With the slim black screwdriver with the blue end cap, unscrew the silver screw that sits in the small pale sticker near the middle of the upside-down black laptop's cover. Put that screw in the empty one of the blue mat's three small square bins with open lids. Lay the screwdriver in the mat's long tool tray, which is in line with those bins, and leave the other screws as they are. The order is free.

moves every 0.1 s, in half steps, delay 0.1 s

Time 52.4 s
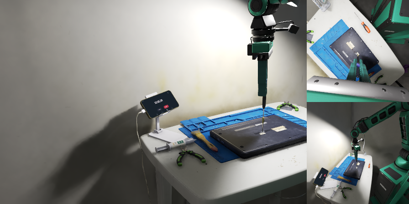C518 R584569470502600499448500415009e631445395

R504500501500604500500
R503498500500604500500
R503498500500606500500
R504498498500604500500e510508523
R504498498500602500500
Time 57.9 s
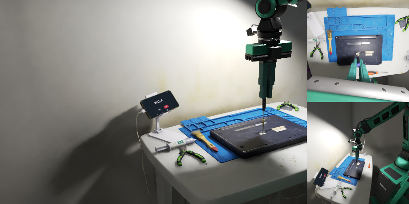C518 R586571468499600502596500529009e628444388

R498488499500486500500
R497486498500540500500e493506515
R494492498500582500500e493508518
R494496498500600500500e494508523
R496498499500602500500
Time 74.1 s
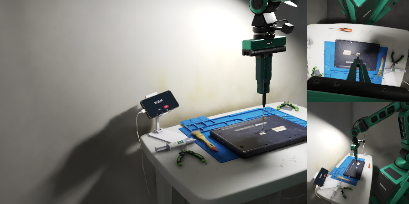C518 R585568471501600497402500478009e636445398

R505498497500604500500
R505498497500606500500
R502498497500604500500e511506519
R501498496500602500500
R501498493500604500500
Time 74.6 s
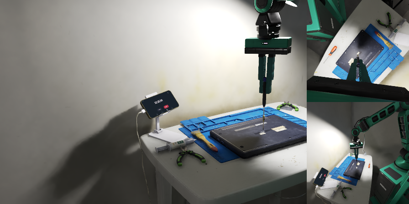C518 R586568470498600497428500569009e640444400

R502498494501604498500
R501498493501602498500
R499498494502604501500
R498498493502606501500
R498500493500604500500
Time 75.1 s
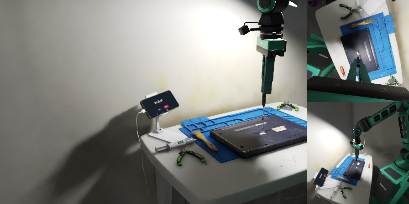C518 R587568469497600501518500598009e644443399

R495500493500598500500
R497498495500560500500
R498498496500520500500
hold
hold
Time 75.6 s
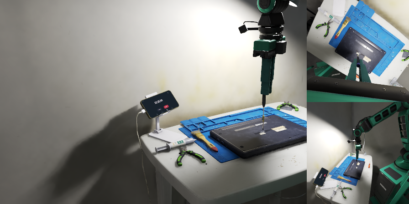C518 R586568468498600502568500573009e646443399

R501508498
R501518498
R501518498
R500510497501492498500
R500504500501456498500
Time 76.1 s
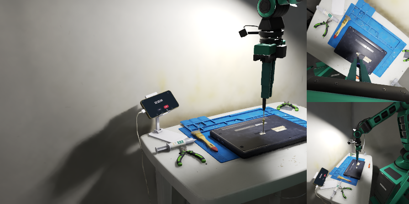C518 R587571468498600502567500574009e645444401

R502506501500418500500
R502506501500398500500
R500506503500394500500e483510518
R499506502498394499500
R499506502501394498500
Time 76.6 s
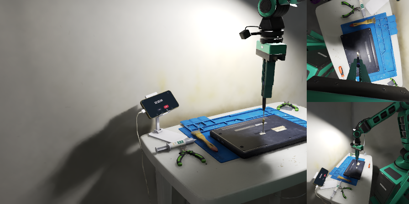C518 R587571469497600500493500600009e644444400

R497506500501396498500
R497506500498396499500
R497506500498394499500
R496506499500392497500
R496506499500394497500
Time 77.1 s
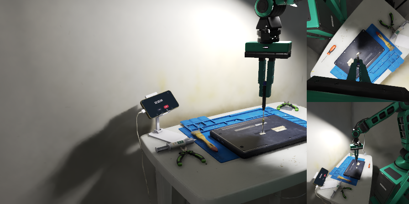C518 R586571470498600498413499549009e640445400

R497506498500396497500
R495506496500394497500
R497506495500394497500
R497506495500396497500
R498506493500396497500
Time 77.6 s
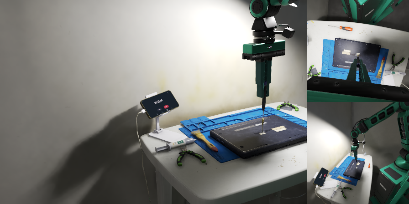C518 R585571470501600498411499454009e635445399

R498506493500394497500
R499506494500396497500
R501506493500396497500e473510502
R501506493501394498500
R502506491501392498500
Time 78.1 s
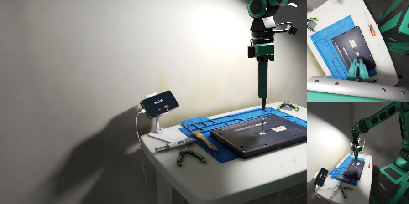C518 R584571469502600500489500401009e631445396

R502506491500394497500
R503506493500392497500
R505506494501396498500
R505506494501396498500
R505506497501394498500
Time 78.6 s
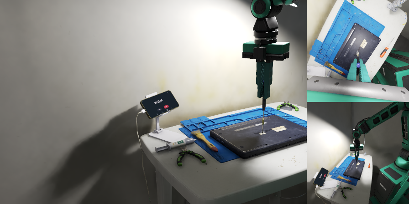C518 R584571468501600502577501436009e630444391

R505506497501394498500
R505506497501396498500
R504506498502396497500
R504506498501402498500
R503502500501438498500
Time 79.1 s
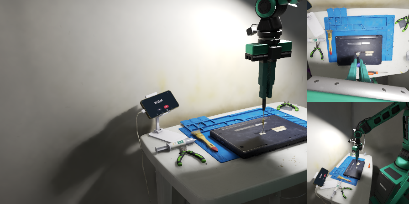C518 R586571468499600503596500528009e629443389

R500496500501478498500
R498486499
R498474499
R500464497
R500464497
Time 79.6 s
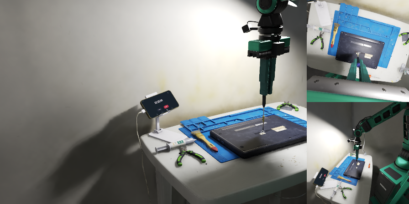C518 R586567468499600503589500545009e630443388

R498476499
hold
hold
R498498496
hold
hold
